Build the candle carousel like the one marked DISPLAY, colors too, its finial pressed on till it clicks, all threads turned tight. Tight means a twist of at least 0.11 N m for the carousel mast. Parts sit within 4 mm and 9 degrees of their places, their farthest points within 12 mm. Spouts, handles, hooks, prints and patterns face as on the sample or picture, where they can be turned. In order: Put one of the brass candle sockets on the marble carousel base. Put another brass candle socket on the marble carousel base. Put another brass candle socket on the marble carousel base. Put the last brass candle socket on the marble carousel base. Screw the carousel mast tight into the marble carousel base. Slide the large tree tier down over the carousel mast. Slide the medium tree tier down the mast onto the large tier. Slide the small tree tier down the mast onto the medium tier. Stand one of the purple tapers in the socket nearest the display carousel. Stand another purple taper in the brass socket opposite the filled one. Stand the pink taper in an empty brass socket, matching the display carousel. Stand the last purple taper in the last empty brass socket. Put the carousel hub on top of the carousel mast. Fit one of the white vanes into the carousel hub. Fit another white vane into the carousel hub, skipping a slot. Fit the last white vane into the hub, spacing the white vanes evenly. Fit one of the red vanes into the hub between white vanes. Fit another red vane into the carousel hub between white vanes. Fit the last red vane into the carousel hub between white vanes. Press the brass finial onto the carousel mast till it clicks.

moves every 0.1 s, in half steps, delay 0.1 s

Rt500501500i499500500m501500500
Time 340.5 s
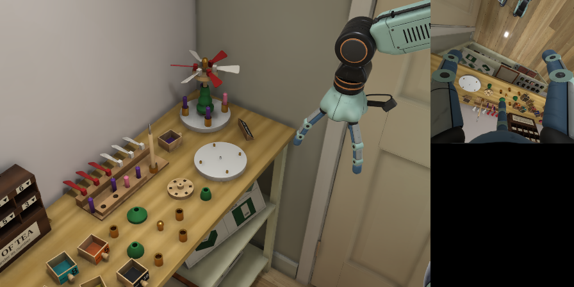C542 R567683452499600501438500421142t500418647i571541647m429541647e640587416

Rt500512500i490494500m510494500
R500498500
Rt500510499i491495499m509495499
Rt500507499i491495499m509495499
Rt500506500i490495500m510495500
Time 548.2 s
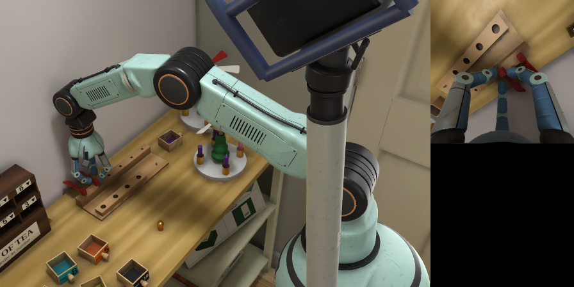C542 R420748491506600496405507530019t500483646i516509646m485509646e487646459

R500512500t500505500i496498500m504497500
Rt500499500m504498500
Rt500499500i496498500m499500500
Rt500502499i499500500m501499499
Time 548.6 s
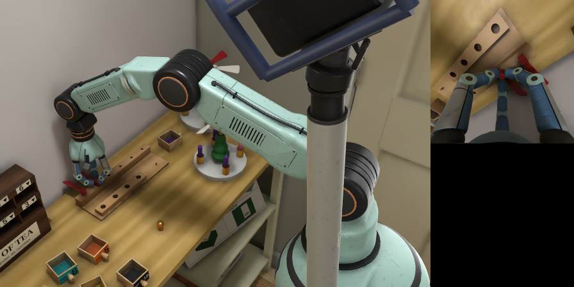C542 R420750491506600496405506530013t500485647i512507646m488507647e486648460

Rt500507498i496498498m505497498
Rm507496497
hold
Ri496498498
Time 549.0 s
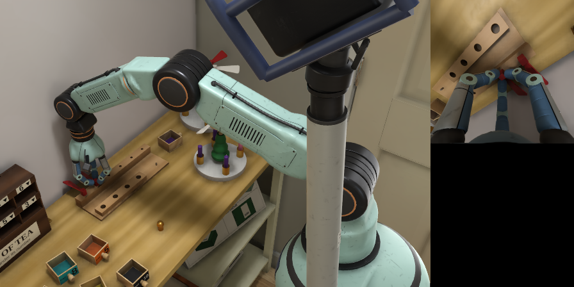C542 R420750491506600496405507530011t500486647i511506646m488507647e486648460

R500500500
R500490500
R500480500t500504498i497498498m505496497
R500472500m504497498
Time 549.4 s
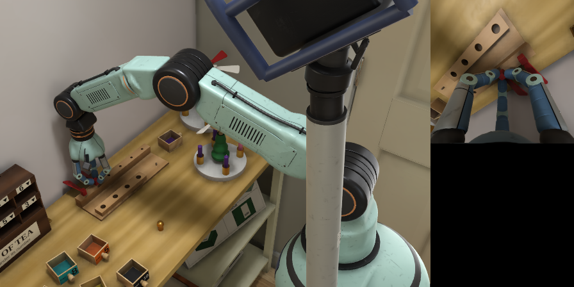C542 R420748491506600496405507530011t500487647i511506646m488507647e486648459

R500472500
R500482500m504496498
hold
hold
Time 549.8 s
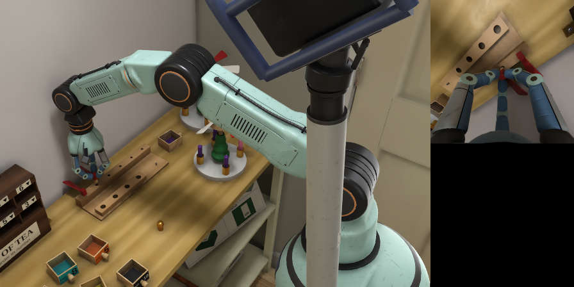C542 R420744491506600496405506530011t500486647i511506646m488507647e487645459

hold
R505490502501498502500t500508496i492496495m510493494
R517478506501496502500t500514493i484491491m518489489
R543464515503490501500t500518490i479488486m523485484
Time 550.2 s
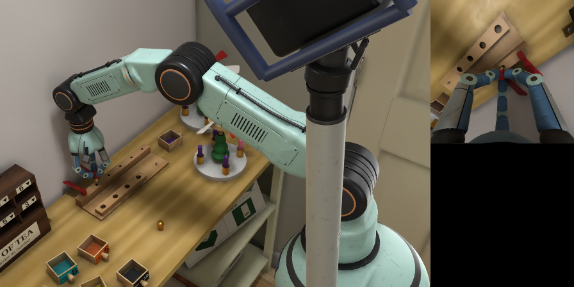C542 R421742492505600497405506529010t500487646i511506645m489507647e488643459

R564454523503484501500t500518490m523485483
R576446528504480502500
R580446528504478502500t500519489i479489486m524485482
R582446527504478500500
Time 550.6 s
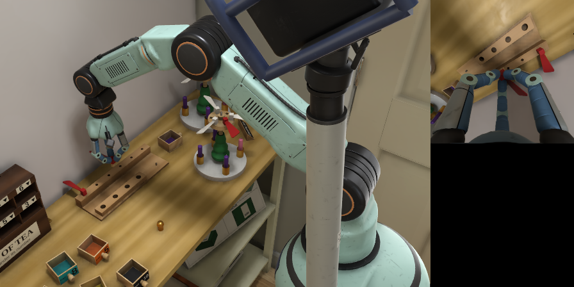C542 R435732497503600500402503517008t500487646i510505645m489506646e497629459

R580446528504480500500t500518490i481490487m523485483
R581450530504480500500t500520488i478488484m525484480
R584454530504478500500t500519489i479489486m524484482
R584458530504478500500
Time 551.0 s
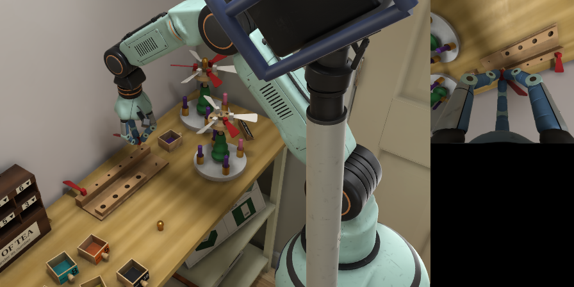C542 R453721503502600504400502501008t500488646i510505645m489506646e510614458

R589462532504478500500t500521487i477488483m527483479
R589470532504480500500t500519489i480489486m524484482
R590476534504480500500
R590480534506480499500t500521487i477488483m527483478
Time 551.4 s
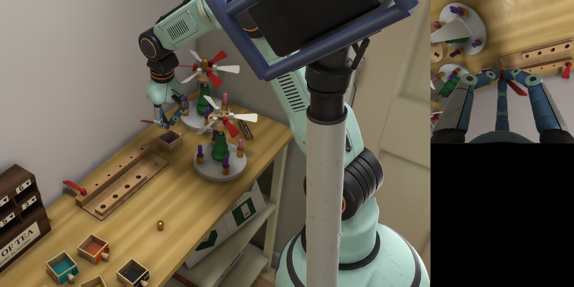C542 R472713511500600508401501485008t500488646i510505645m489506646e523604455

R592482533506480499500t499519489i480489486m524484481
R591482531504480500500t499521487i477488483m527483478
R583484529504482500500t499520488i478489485m526483480
R562488524504486500500t499518490i481490488m523485483
